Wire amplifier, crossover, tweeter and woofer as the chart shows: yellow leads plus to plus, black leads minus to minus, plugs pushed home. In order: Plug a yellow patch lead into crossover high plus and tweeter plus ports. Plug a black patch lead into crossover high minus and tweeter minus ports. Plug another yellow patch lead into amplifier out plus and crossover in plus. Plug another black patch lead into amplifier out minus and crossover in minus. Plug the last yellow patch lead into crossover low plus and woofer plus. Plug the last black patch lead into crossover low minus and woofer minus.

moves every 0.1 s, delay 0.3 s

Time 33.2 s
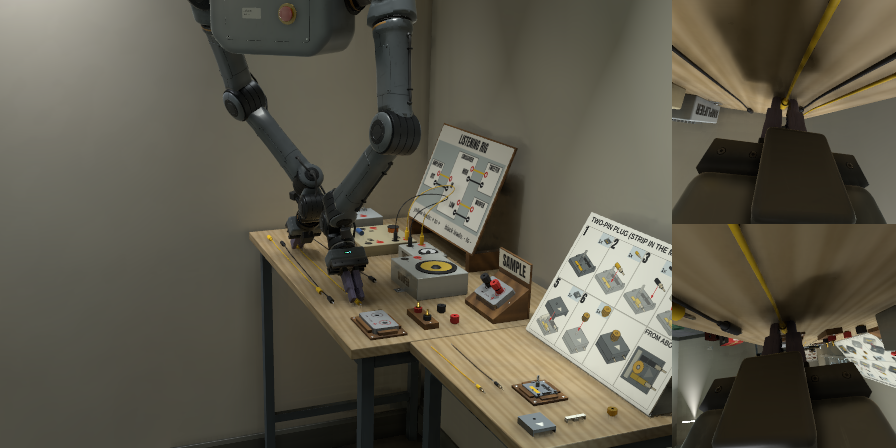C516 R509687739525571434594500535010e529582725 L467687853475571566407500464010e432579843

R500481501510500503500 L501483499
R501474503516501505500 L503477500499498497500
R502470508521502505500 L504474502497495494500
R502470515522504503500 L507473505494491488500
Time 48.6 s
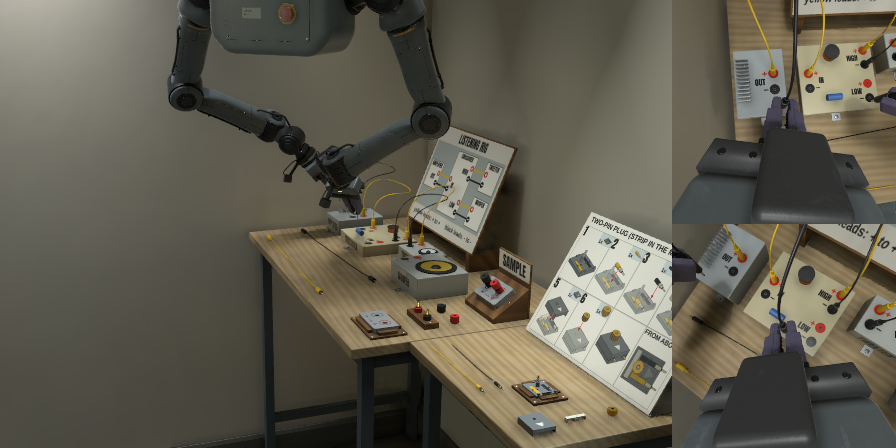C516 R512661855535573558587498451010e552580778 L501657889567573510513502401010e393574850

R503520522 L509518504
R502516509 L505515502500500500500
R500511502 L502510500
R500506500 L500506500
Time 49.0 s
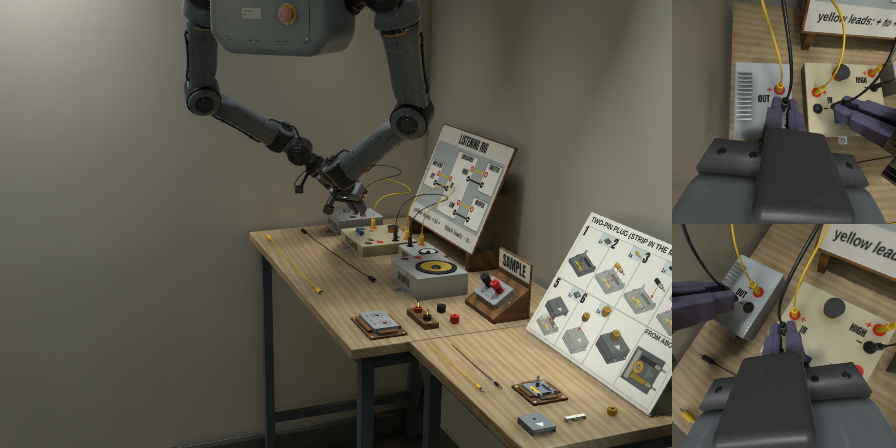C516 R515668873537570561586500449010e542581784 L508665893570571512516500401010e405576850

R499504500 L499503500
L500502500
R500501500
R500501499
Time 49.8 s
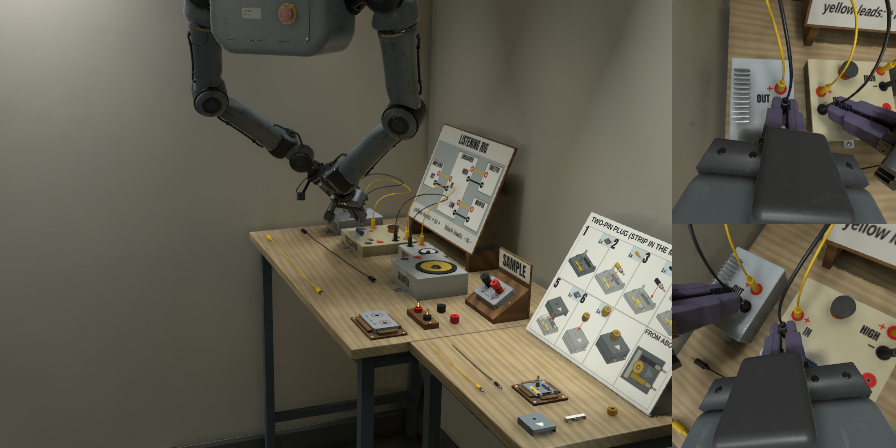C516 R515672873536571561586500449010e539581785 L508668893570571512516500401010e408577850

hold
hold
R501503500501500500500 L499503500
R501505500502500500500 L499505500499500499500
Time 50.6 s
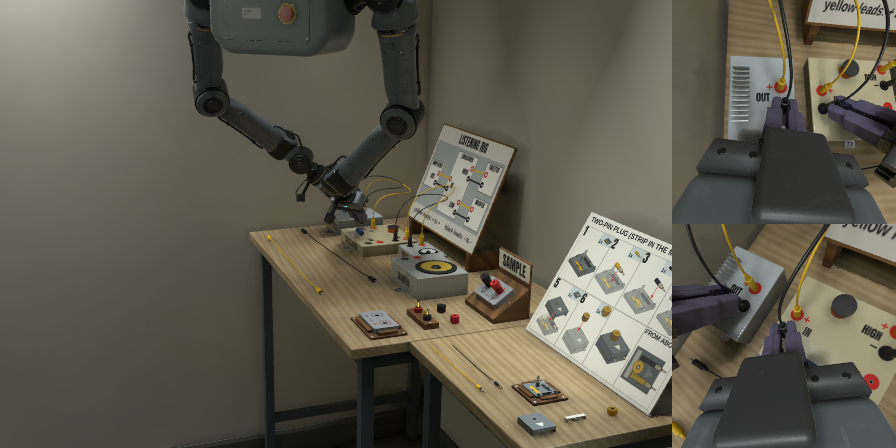C516 R515674873536570562586501449010e537581785 L508670893570570511516499401010e409577850

R500506498499500500500 L498506499500500501500
R500507498 L497508498500500502500
R500508497 L496509498
R500507496498500500500 L496509498499500502500
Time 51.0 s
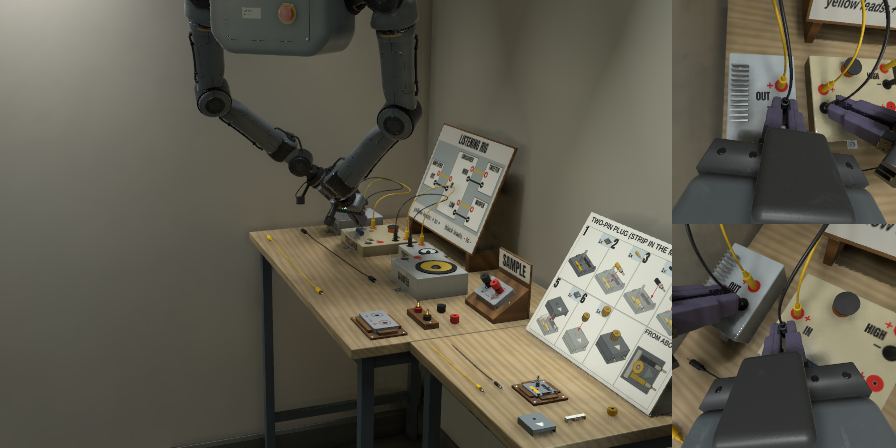C516 R515675873536570562586501449010e536581785 L508671893571570511516499401010e410577850

R500508496 L495510497499500503500
R500509495 L494511497
R500509495 L493511496
hold
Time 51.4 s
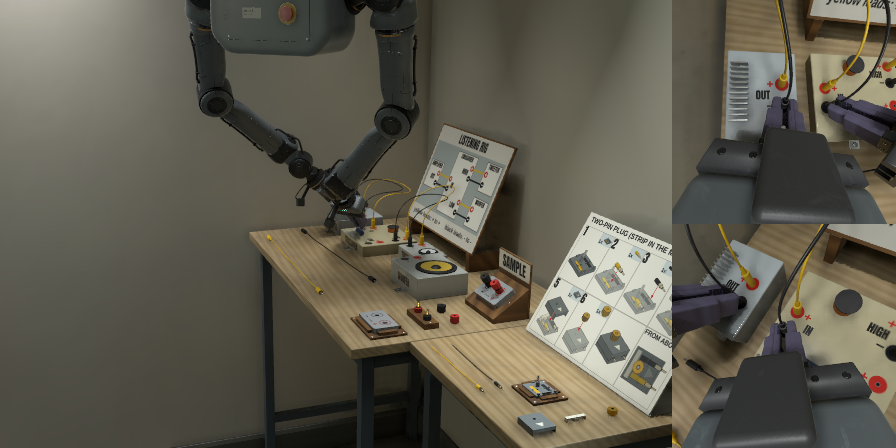C516 R515677873536569562586501449010e534582785 L508673894571570511516499401010e411577850

R500503497 L497505498499500502500
R500501499499500501500 L499502499500500501500
L500502499
hold
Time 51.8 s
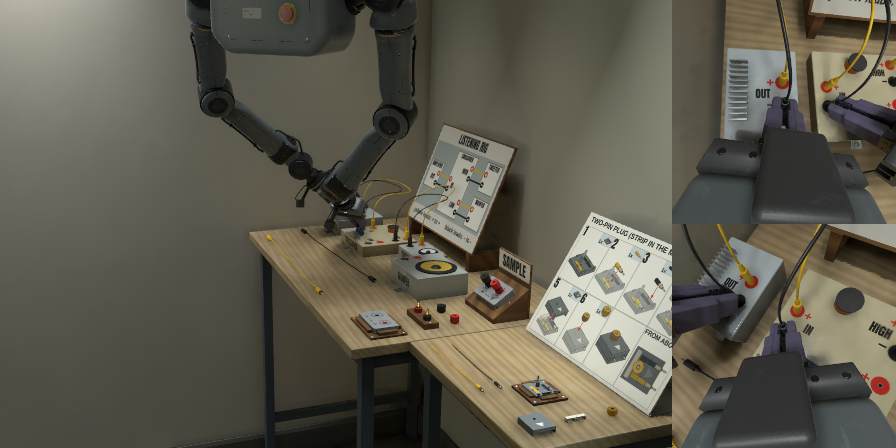C516 R515678873536570562586501449010e533582785 L508674893570570511516499401010e412577850

hold
R500501499500500500516 L499502499499500500516
hold
hold
hold
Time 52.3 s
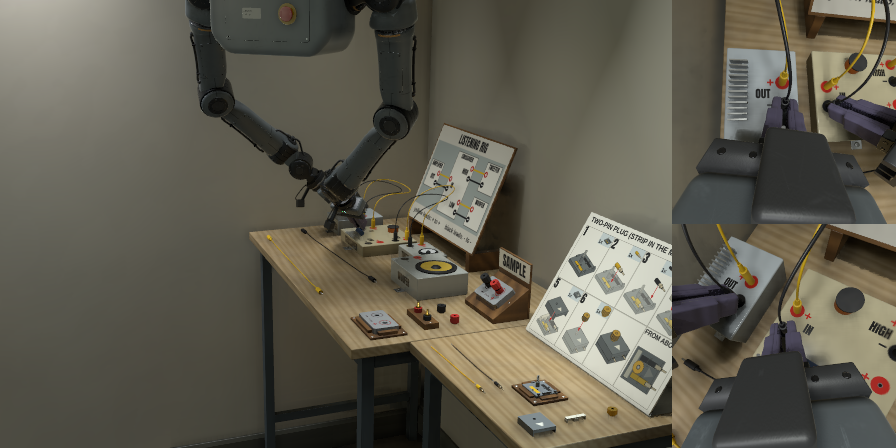C516 R515678873536570562586501449010e533582785 L508674893570570511516499401010e412577850

hold
hold
R498496495 L496495500
R493488485 L486488498
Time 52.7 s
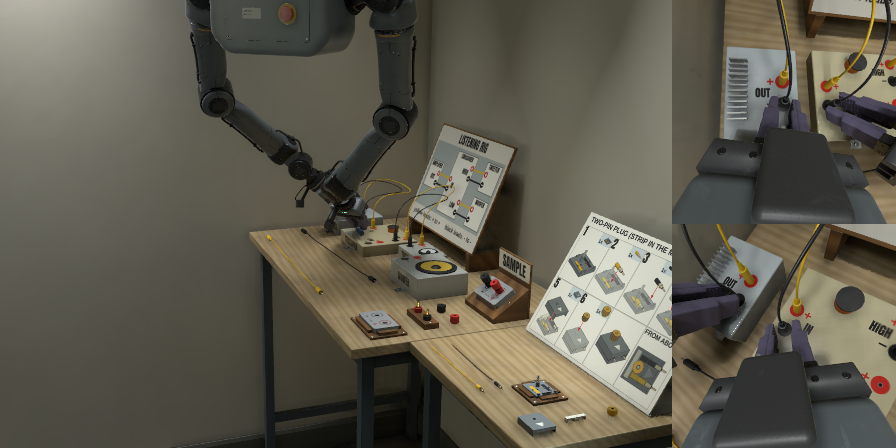C516 R515678873536570562586501449026e533582785 L507674893570570510516498401026e412577850

R487484471499499500500e521502485 L475485495501500501500
R483483458497499500500e524501482 L468484492502502503500
R483485449493497501500e525500480 L466485491504506507500
R483489445488493501500e526499479 L466489491508510512500
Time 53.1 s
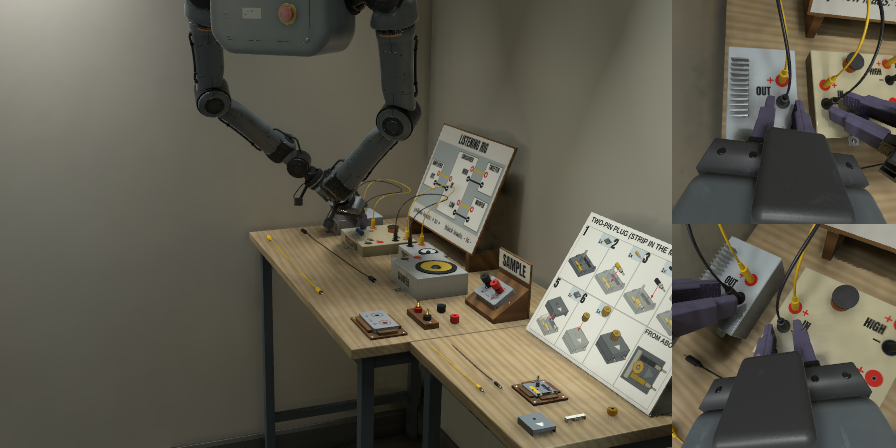C516 R513674868536570562586501449026e539582781 L503671893570571511516499401026e403577849

R485492446484491501500e525498479 L469492491510513516500
R486494450482491502500e521498479 L473496490511514518500
R486496453481491502500e516498477 L475497493512514519500
R487498453481490502500 L475499492512514519500
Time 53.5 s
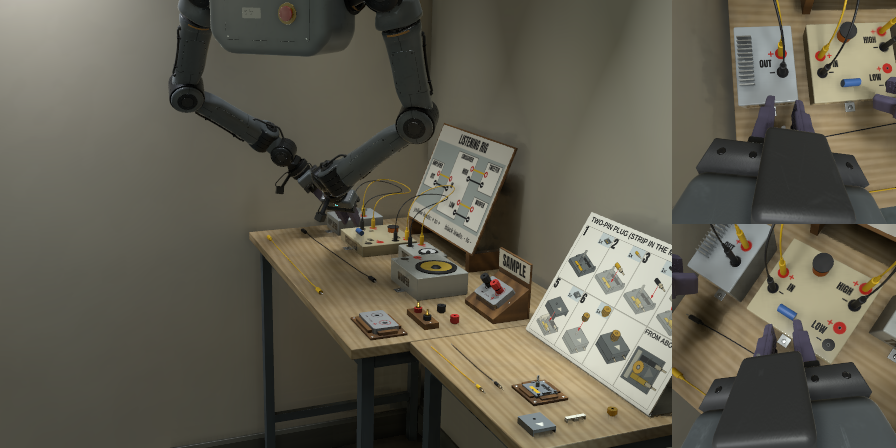C516 R506668846530578554590496456026e551582772 L488665888560579510505510401026e387572850

R487499451482490502500 L474500492511514519500
R487500450482491502500 L475502491511514519500
R487501451481491502500 L475502492512514519500e500494509
R487501452481490502500 L475503491511514519500
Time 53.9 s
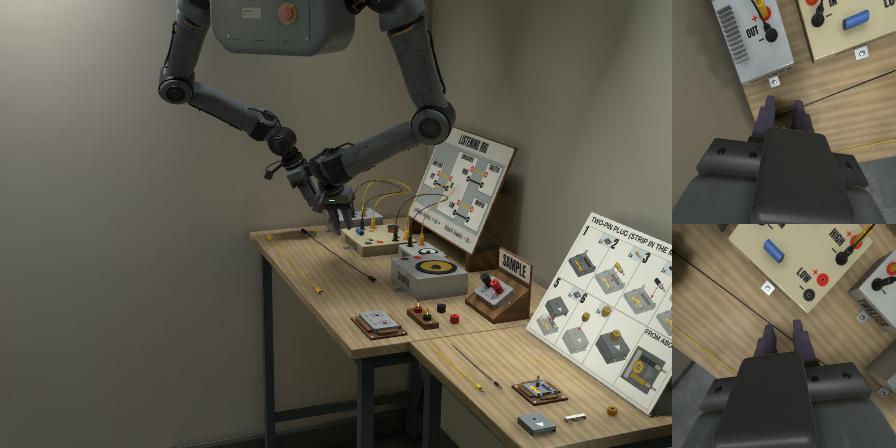C516 R500667825521592534595488472026e557581761 L477664884538591515478524405026e383567854

R488502452482490502500 L476504492511514519500
R489504453482491502500 L477505492512514519500
R489504454482491502500 L479506492512514519500
R488505456482490502500 L479506492511514519500
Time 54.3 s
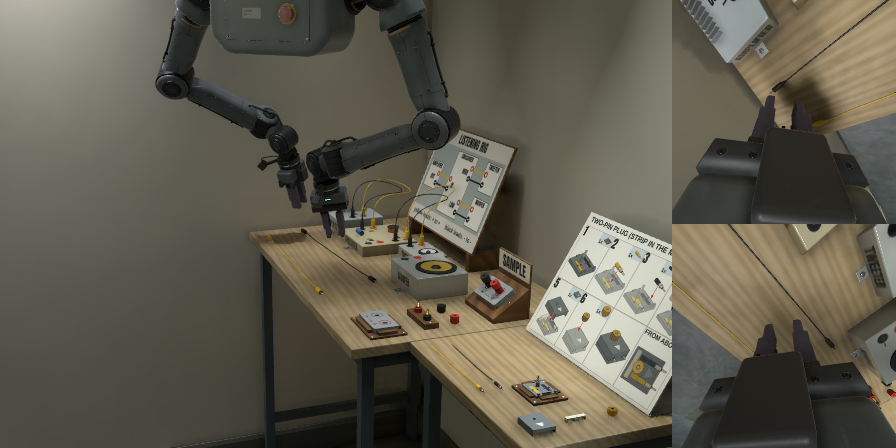C516 R495667803516598510598485491026e553582746 L466665880515596525451529418026e383565857

R490506459482491502500 L481507493511514519500
R490506461481491502500 L481508493512514519500
R491507464482491502500 L483509493512514519500
R492508467482490502500 L484509494512514519500
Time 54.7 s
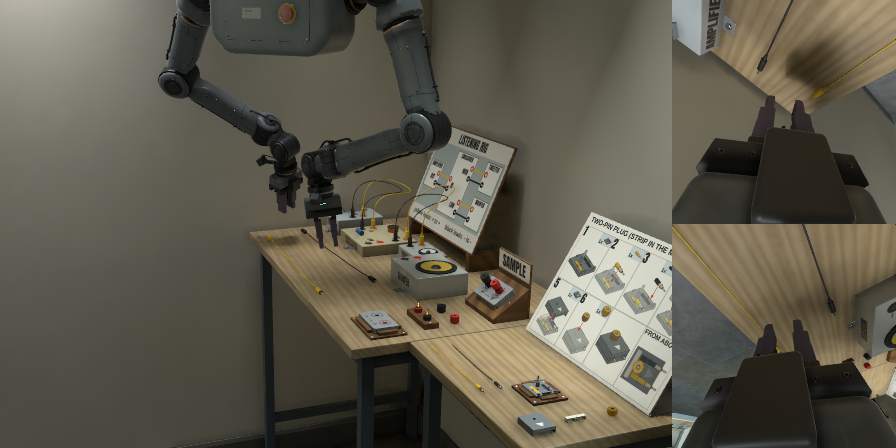C516 R490669782514598484599488509026e543582733 L456667877494591541427524436026e388565860

R494509469483491501500 L486510495511512517500
R493511471486493501500 L487512495509510514500
R494512476490495501500 L489513496506508511500
R496513484 L492513497503504506500
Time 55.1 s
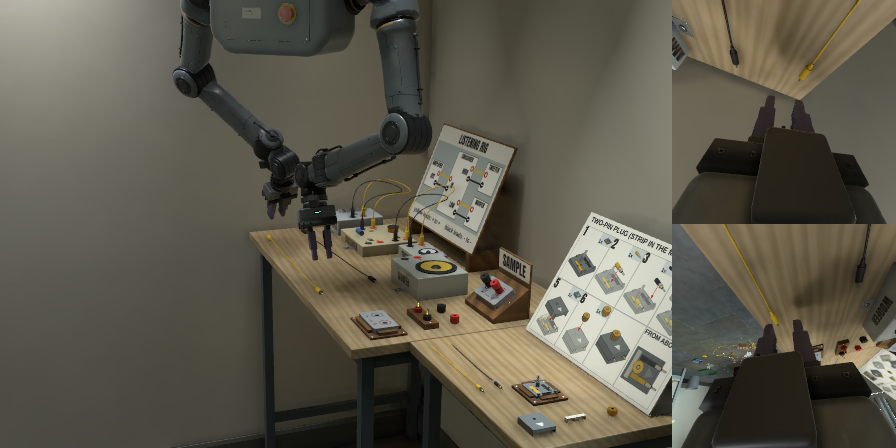C516 R487672767515590460596495526026e532583728 L449671874480578559410509457026e400566864

R498511493499499500500 L496511499
R499505497 L499506499500500500500
R500501500
hold
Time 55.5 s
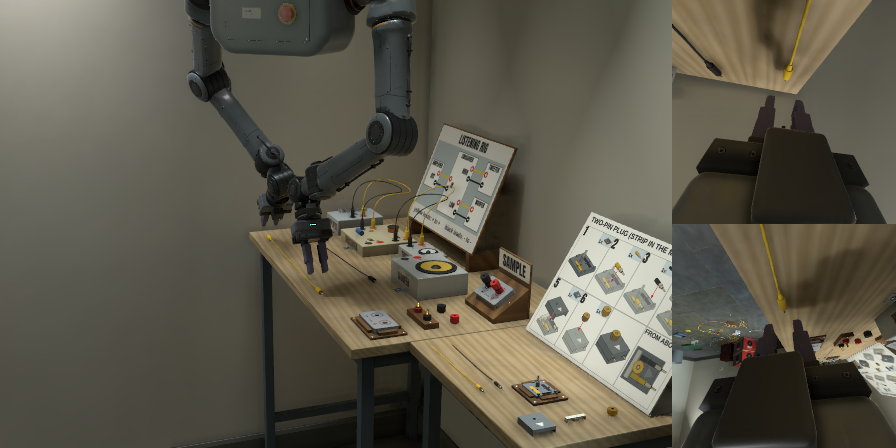C516 R485678757517585450595500532026e527583729 L444677872476570567406500466026e406569862

hold
hold
R501502502498500499494 L501508500500500500494
R502504503495500499500 L502516501
R502505503493500498500 L503517501
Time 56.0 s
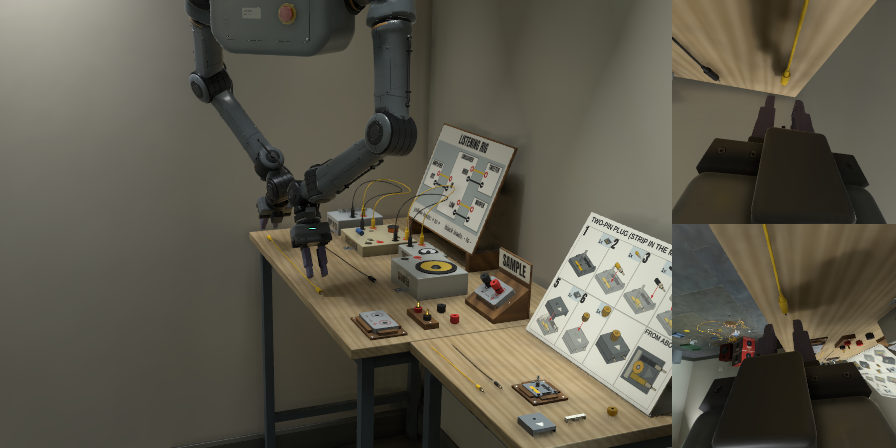C516 R485678757517585450595500533026e527583729 L444678872476571567406500466026e406569862

R501505501493500497500 L502516500
R501505501493500497500 L500513499
R501505500492499498500 L500508500
R500506501492499498500 L500504500
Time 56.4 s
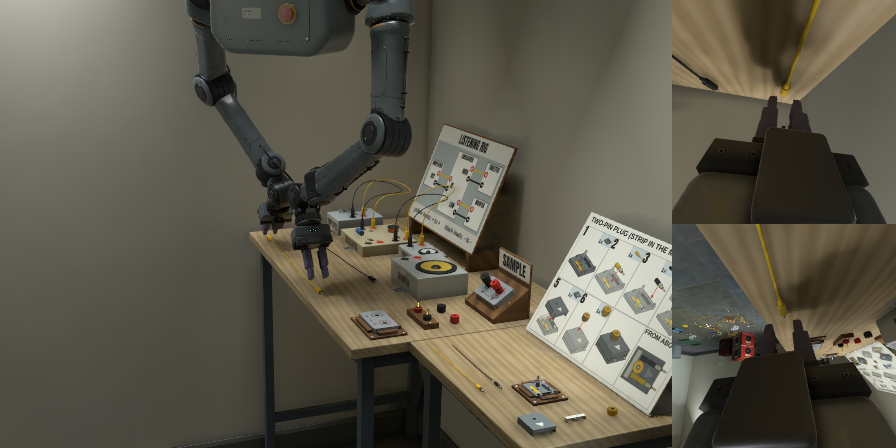C516 R486680758520580444595500533025e523584733 L445684873476570567406500466020e411572858

R500506500494500498500
R500508500496500499500
R501510500
R500509501
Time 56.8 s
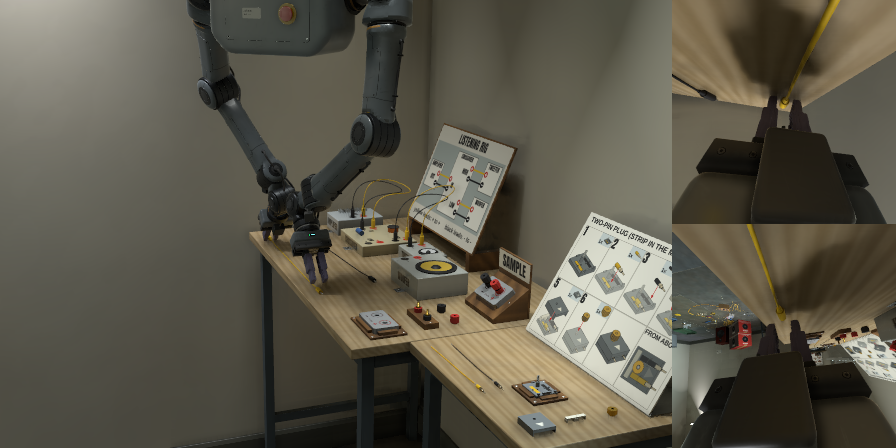C516 R486683758523572435594500533020e517586740 L445687873476571567406500466020e413573857

R500506500
R500504500
hold
hold
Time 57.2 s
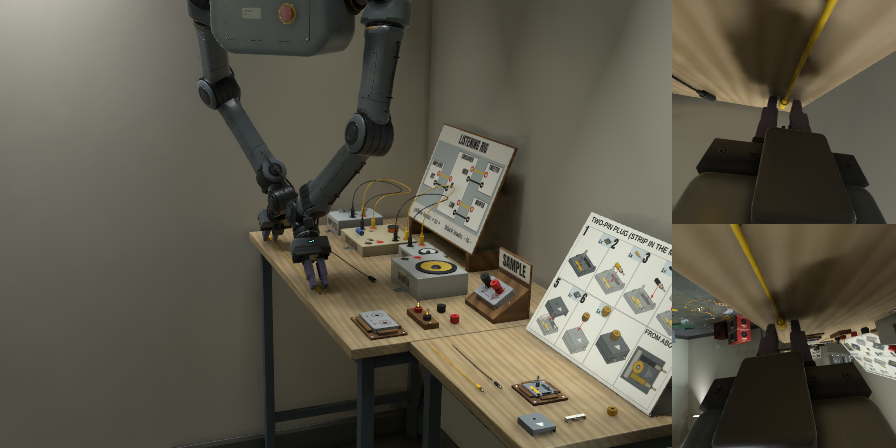C516 R486686758524571433594500533020e515586744 L445687873476571567406500466020e412573857

R500500500500500500480 L500500500500500500480
hold
hold
hold
hold
